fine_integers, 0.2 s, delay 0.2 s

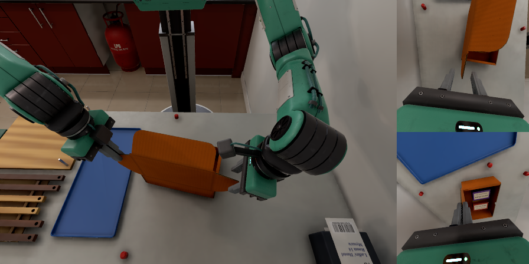R 624 -151 194, 6 31 -95, -96 27 3, 2. L 714 145 207, -13 -29 -95, -95 30 4, 40. Base. Camera 868 48 619, -58 4 -81, 6 100 0
62430,-15105,19428,-17415,23077,3138,190,71367,14485,20664,16947,-22915,2283,4021,0,0,0

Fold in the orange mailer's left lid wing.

62368,-15096,19427,-17425,23075,3157,0,71150,14142,19354,17006,-22979,2327,4021,-4,1,-6
